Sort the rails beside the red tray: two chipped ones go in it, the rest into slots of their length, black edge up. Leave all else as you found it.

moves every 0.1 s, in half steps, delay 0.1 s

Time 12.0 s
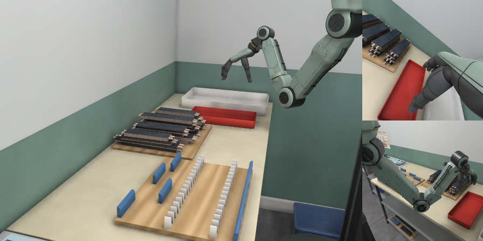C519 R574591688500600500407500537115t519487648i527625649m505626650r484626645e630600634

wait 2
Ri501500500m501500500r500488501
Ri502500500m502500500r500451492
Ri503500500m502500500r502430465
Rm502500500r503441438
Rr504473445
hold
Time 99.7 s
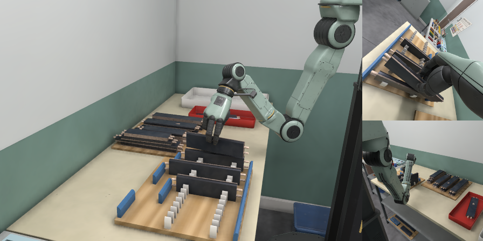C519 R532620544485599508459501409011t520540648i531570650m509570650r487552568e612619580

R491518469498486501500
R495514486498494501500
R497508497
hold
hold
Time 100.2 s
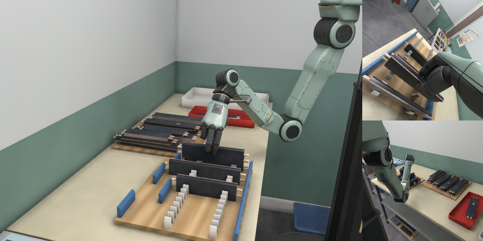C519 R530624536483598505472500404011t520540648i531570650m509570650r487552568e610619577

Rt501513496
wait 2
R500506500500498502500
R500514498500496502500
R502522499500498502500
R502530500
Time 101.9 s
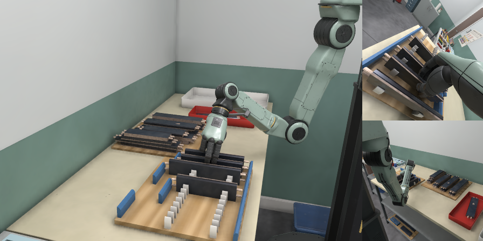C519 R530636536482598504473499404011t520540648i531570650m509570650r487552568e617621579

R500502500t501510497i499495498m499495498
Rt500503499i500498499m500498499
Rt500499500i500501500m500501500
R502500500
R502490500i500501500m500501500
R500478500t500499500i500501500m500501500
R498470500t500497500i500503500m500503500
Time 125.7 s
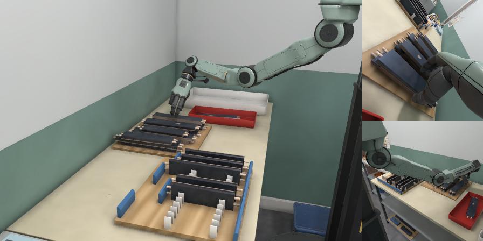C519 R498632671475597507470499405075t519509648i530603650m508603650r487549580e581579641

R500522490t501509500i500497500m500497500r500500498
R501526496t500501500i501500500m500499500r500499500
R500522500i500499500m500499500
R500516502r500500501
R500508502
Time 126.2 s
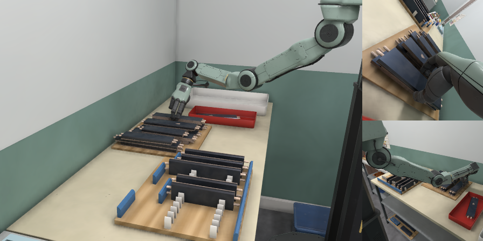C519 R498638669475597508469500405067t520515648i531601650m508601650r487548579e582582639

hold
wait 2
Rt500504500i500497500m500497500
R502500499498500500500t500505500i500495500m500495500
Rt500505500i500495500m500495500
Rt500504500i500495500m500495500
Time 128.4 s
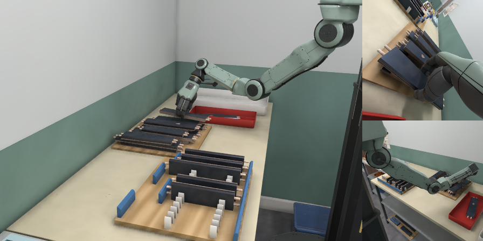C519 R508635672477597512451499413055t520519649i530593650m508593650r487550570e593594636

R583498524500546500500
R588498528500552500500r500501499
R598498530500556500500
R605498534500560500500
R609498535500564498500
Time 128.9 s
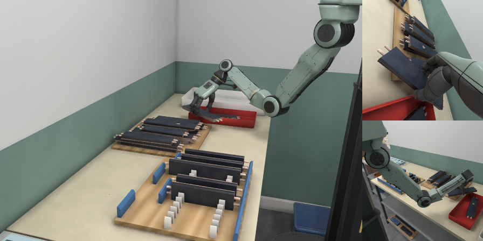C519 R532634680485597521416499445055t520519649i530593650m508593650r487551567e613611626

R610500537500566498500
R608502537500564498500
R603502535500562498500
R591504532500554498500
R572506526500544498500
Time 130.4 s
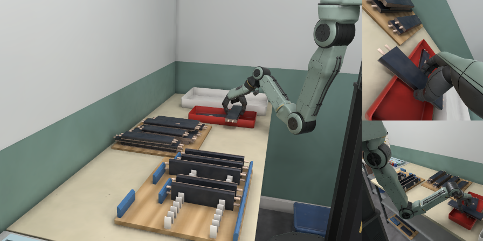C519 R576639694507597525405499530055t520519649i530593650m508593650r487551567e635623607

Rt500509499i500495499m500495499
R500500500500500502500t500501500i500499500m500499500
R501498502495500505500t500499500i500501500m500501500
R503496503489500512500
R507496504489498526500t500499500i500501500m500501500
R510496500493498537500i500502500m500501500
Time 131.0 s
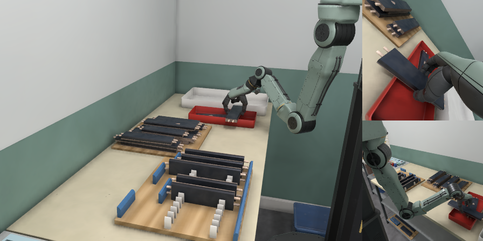C519 R576639694503598521405496530058t520517649i531594650m509594650r487551567e636622608

R515496497495496544500t500495500i500505500m500505500r500500501
R517498498497496545500t500496500i500505500r500498506
R512500501499498529500t500498500i500503500m500503500
Rr500499506
Ri500499500r500499507
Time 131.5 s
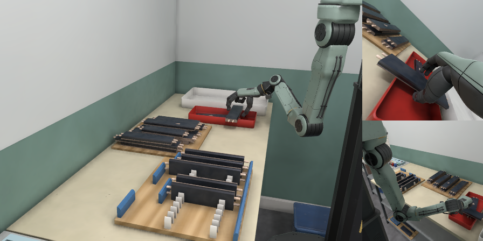C519 R578638694468593517411464528067t520513649i531599650m509599650r487549573e642624602

hold
R500500498501500504500t500502500m500498500r500499504
R509502498500498518500t500505500i500496500m500495500r500500502
R517508498498494534500t500509500i500493500m500491500
R519512496503494540500t500510500i500490500m500490500
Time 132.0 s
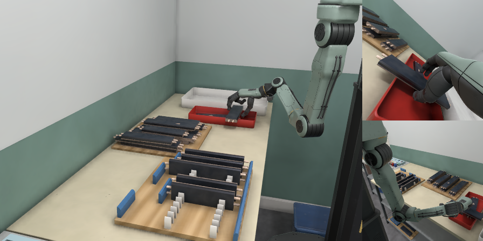C519 R579638694458590516414456527061t520516649i531596650m509596650r487548580e643624600

R519514496509498539500t500504500i500495500m500495500
R514516495510502535500t500503500i500495500m500496500
R505516497509502531500t500500499i500498500m500499500
R496512501508500525500t500507499i500495499m499496499r500500498
R488510505506500518500t500502500i500499500m500499500r500499500
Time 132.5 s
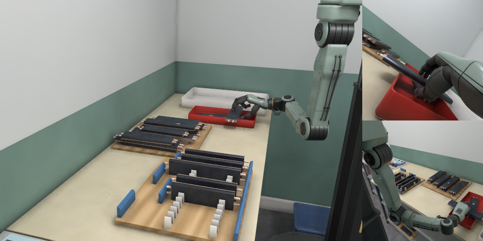C519 R581641693431569522434428521045t520524648i531587650m509587650r487549580e645625594

R486504505t500503500i500497500m500498500r500500499
R489496502501500502500t500498500i500501500m500501500r500500501
R494478501m500501500
R496460501
R493452502
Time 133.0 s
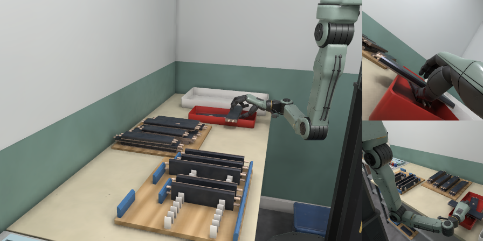C519 R578638694427564523439423519042t520525648i531586650m508586650r487548580e645625594

R489454502
R485462504499500496500t500501500
R480468505496500491500
R478480507492500475500t499502500
R476490506487500460500
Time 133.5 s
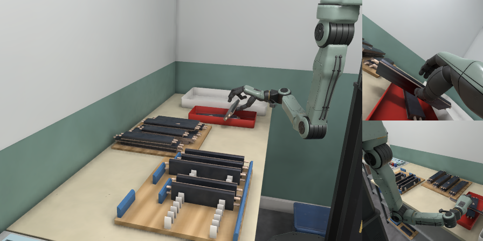C519 R574628695431569521434428521043t520525648i531587650m508587650r487548580e645625597

R476496506485500451500
R475500508484500447500
R475500510484500447500
R471502509483500444500t501500500
R469504511483500442500
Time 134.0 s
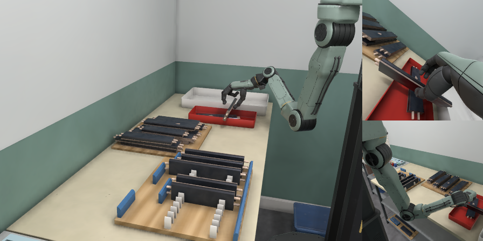C519 R569629697472596509409471529042t519526648i531587650m508587650r487548580e638621612

R475500508488500456500
R485498504494500476500
R494500501497500489500
hold
hold
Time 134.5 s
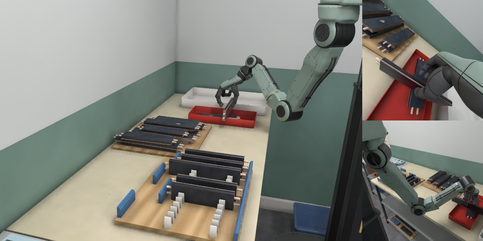C519 R565629698501600500405501530042t520526648i531587650m508587650r487548580e627615626

hold
hold
hold
hold
hold
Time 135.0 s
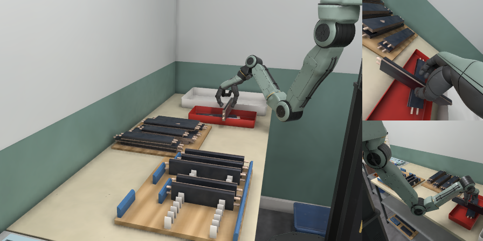C519 R565629698500600500405500530042t520526648i531587650m508587650r487548580e627615626

R506498499m500499500
R513498497501498502500t500504500i500496500m500496500
Rt500507500i500493500m500492500
R504500499500500500500t500510500i500490500m500490500
Rt500510500i500489500m500489500
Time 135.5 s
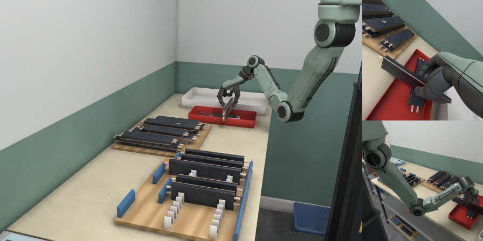C519 R567629698499600501404499529031t520531648i531581650m508581650r487548580e628615625

Rt500510500i500489500m500490500
Rt500508500i500495500m500495500
Rt500499500i500496500m500499500
Rt501508497i499495498m499495497r500500499
Rt502518493i498490496m499490495r500500496
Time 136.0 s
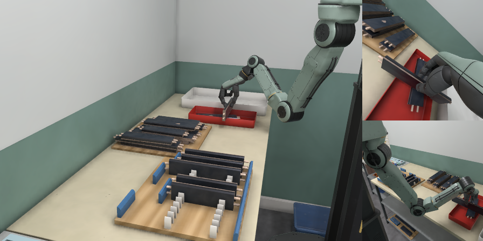C519 R567629698499600500404499529014t520539649i531572650m508572650r487548580e628615626

Rt502524491i498490496m499489495
R500498500i498490496r500500496
R500492500t502524491i498488496m499488495r500500497
R500486498r500500497
R497484489r500501497
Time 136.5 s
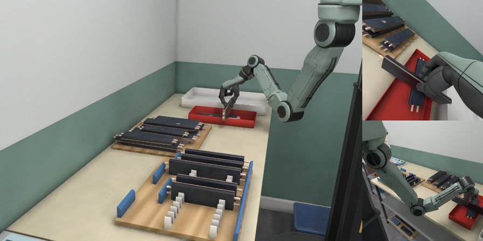C519 R567628698500600500404499529010t520541648i530571650m507570649r487548574e628615626

R492486473500498500500t502522492r500501497
R488488450500494500500
R483488428500492500500t502521493i498489496m500490496r500501497
R476492406500488500500
R471494390500486500500t502520493r500501498
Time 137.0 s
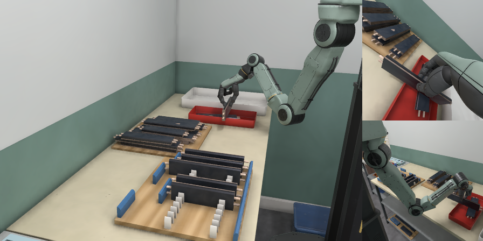C519 R564625687499600501403499526010t520541648i530570650m507570649r487550570e628617621

R471494382498484500500t501519493i499490496r500501498
R470494379498482500500t501518494m500491496
R469494381498482500500r500501499
R469494381498480500500
R470492379498478501500
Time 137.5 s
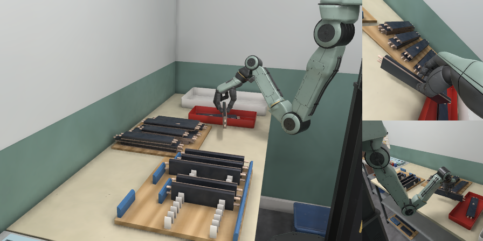C519 R556624655500600501401500511011t520541648i531570649m508570650r487551567e629622606

R470492379498476501500
R468492379498476500500
R468492379498474500500
R467490381498472501500
R469490381498472501500
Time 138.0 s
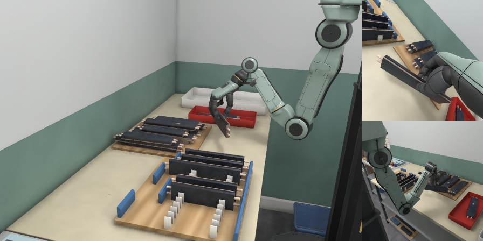C519 R547622618500600501401500486011t520541648i531570649m509570650r487552567e629623596

R470490379498472501500
R468492379498470500500
R468492379496468499500
R468490379496466501500
R467490381498464501500
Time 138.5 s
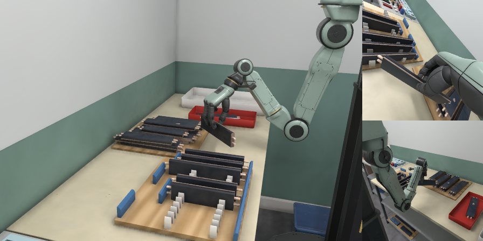C519 R538619585500600501409500458011t520541648i531570649m509570650r487552567e624623590

R467492381498464501500
R468494379498464501500
R468492379498462500500
R468492379498460500500
R466494378498460501500
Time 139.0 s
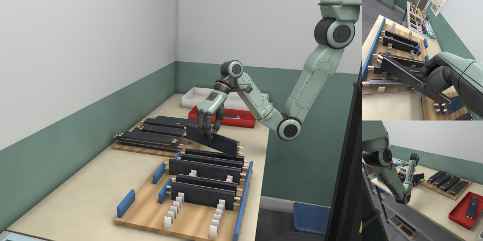C519 R529618552500600501429501429011t520541648i531570649m509570650r487552567e611619583

R466498378498458501500
R469500383498458501500
R471504392496460501500
R473508407496466501500
R482518432498474501500
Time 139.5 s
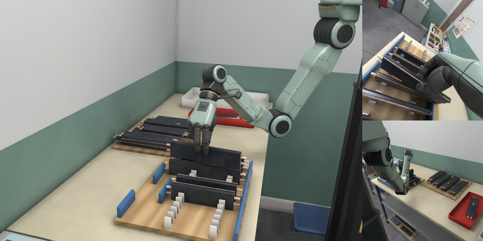C519 R522618523500600501458501409011t520541648i531570649m509570650r487552567e596612571

R487524454498482501500
R493520478498490501500
R496512493
R498506500
hold
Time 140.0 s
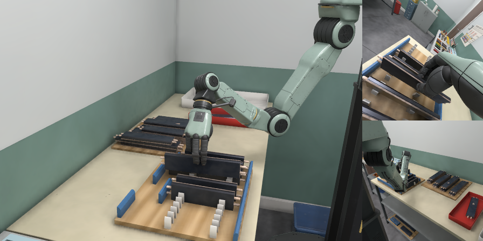C519 R519624511500600500472500404011t520541648i531570649m509570650r487552567e593609567

Rt502518494i498491497
hold
hold
R500504500
R498510500498502501500
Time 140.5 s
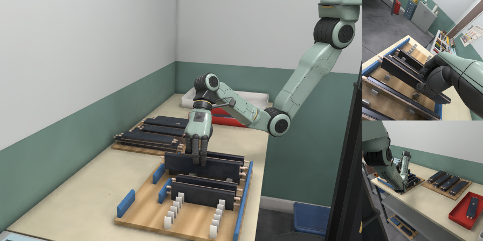C519 R519624511499600499472499404011t520541648i530570650m509570650r487552567e593609567

R498520500
R500530500
R502536500
R500534500
R500526502
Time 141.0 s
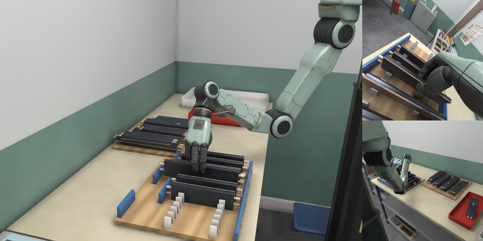C519 R518632511499600498471498404011t520541648i530570650m509570650r487552567e596611568

R500518502
R502512500
R500506500
hold
hold
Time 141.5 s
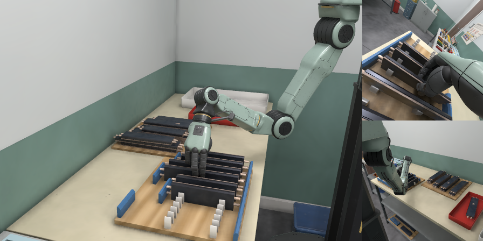C519 R518636511499600498471498404011t520541648i530570650m509570650r487552567e598612569

hold
R502500500t501509498i499495499m499495498
R502502500t501500500i500499500m500499500
Rt500499500i500501500m500501500
R500498500
R500490502t500500499i500501500m500501500
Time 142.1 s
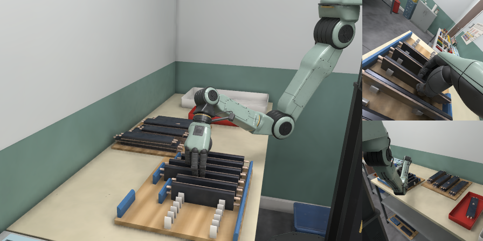C519 R518636511499600498471498404014t520538648i531572650m508572650r487552567e598612569

R500480502t500499500i500501500m500501500
R500472500t500495500i500506500m500505500r500500501
R499470504500502500500t500491500i500509499m500510499r500498506
R496474516500510500500t500489500i500511500m500512500r500497508
R494480534500522498500t500489500i500511500m500512500r500497508
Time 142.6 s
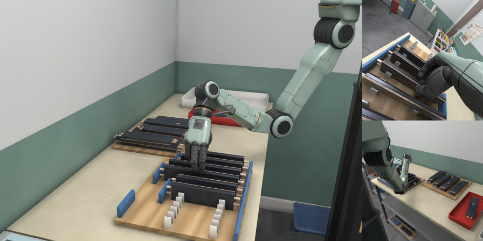C519 R518630512498600498470498405028t520532648i531579649m508579650r487550571e596611568

R489488555500536498500t500489500i500511500m500511500r500499506
R484492574500550500500t500489500i500511500m500511500r500500504
R480498592500562500500t500488500i500511500m500511500
R477502603500570500500t500488500i500511500m500511500
R475504609502574500500t500492500i500508500r500500501
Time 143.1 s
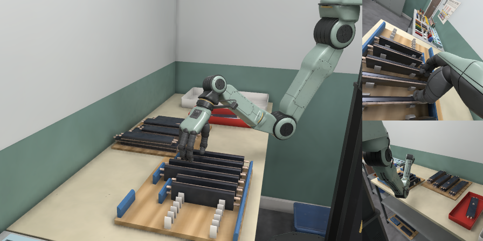C519 R514627532499600498431498428063t520515648i531597650m509598650r487549579e602615574

R475506609502574500500
R475506609502574500500
R475506609502574499500
R475506609502574499500
R474506609502574500500
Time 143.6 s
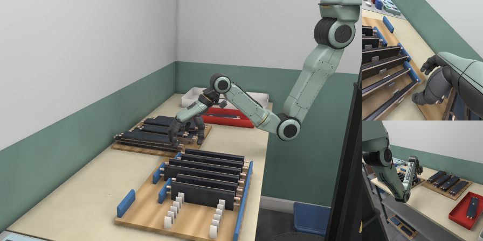C519 R507629562499600499400499492075t520509648i531603650m509603650r487548580e609618580

R474506609504574501500
R475506609504576499500
R475506609502576499500
R473506611502574500500
R473506611502574500500
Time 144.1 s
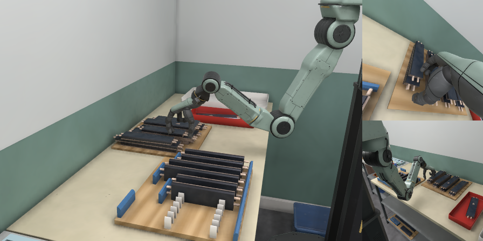C519 R501630593499600500420500560075t520509648i531603650m509603650r487548580e604616582

R474504609502574499500
R474504609502576499500
R474504609502574499500
R477502602502568499500
R480502592502562500500
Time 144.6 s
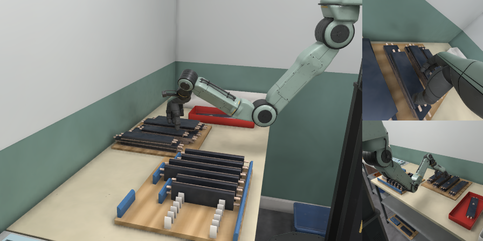C519 R494632620500600500472500596075t520509648i531603650m509603650r487549580e587607588

R480502584502558500500
R482500574502552500500
R486500558502538500500
R491500537500524500500
R496498517500512500500
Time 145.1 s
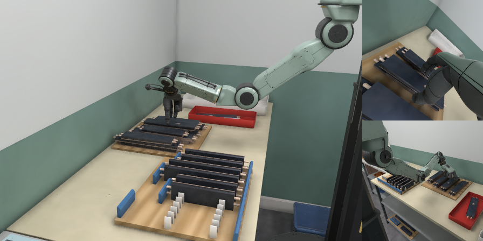C519 R489632643500600500525500597075t520509648i531603650m509603650r487549580e570591597

hold
R502500500
R500500500500500500500
hold
hold
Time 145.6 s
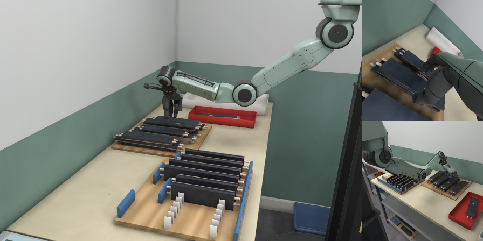C519 R489632645500600500528500596075t520509648i531603650m509603650r487549580e568588599

R500504500t500502500i500499500
R502518499t500506500i500496500m500496500
R504532499500502500500t500507500i500495500m500495500
R502532500t500506500i500495500m500495500
R500524500t500505500i500495500m500495500
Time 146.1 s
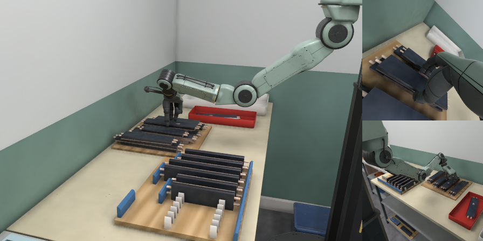C519 R489637645500600500529500596066t520514648i531599650m508599650r487549580e569589599

R500512500t500504500i500495500m500495500
Rt499504500i500495500m500495500
Rt499499500i500499500m500495500
Rt500503500i500499500m500499500
Rt501511499i500496500m500497499r500500497
Rt501519498i499493499m499494498r500500496
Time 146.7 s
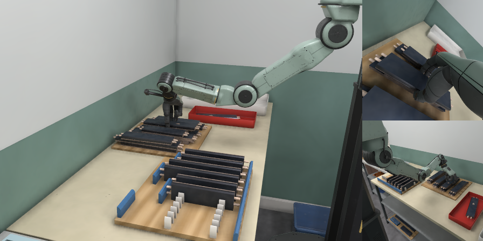C519 R489639645500600500529500596058t519517648i531594650m508594650r487549580e569589599

Rt501518498i499492499m499492498
Rt501518498i499490499m499490498r500500497
R500494500m500490498r500500497
R502488500r500500497
R510486509m500491498r500501497
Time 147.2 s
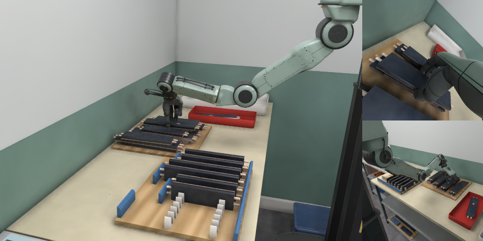C519 R489639645500600500529500596055t520519649i530593650m508593650r487549574e569589599

R520486519502498500500r500501497
R539486536500496500500
R557490553500494500500r500501497
R575494572500494500500
R587494583500494500500
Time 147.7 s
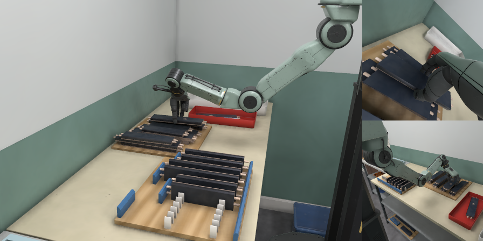C519 R500636654500600501525500597055t520519649i530593650m508593650r487550569e576596602

R592494586500492500500r500502498
R594494589500492498500
R592494588502492499500
R590494586502492500500
R592494586500492500500
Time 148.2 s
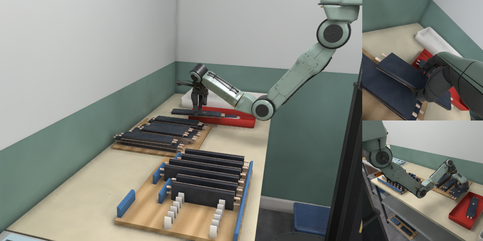C519 R525634679500600501518500598055t520519649i530593650m508593650r487552567e594608610

R594494587500492498500
R590498586502494499500
R585500580502494500500
R572506567500494500500
R554510550500496498500
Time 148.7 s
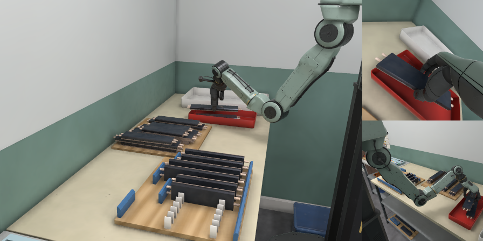C519 R550634702499600500510500599055t520519649i530593650m508593650r487552567e608612618

R534522531502498499500
R517530516
R507536506
R500536500
R499530498
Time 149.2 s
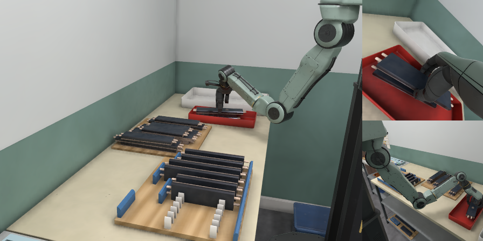C519 R557642708500600501509499600055t520519649i530593650m508593650r487552567e614614619

R499518498
R500508500
hold
hold
hold
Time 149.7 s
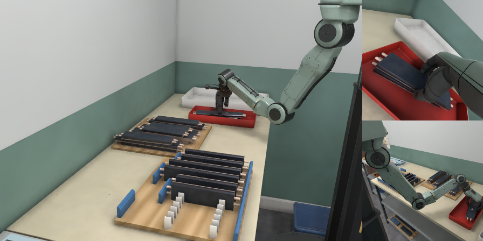C519 R557645708500600501509499600055t520519649i530593650m508593650r487552567e615615618

Rt501509499i500495499m500496499
Rt501500500i500499500m500499500
Rt500499500i500501500m500501500
hold
Rt499500500i500501500m500501500
Rt500499500i500501500m500502500
Rt500495500i500505500m500506500r500500501
Rt500491500i500508500m500510500r500498505
Rt500493500m500512500r500496508
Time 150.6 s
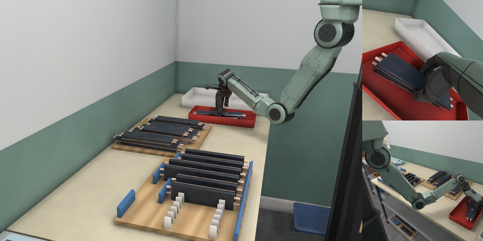C519 R557645708500600501509499600060t520516649i531595650m508595650r487552567e615615618

Ri500504500m500510500r500497508
Rm500507499r500499506
Rr500500505
hold
Rm500502500
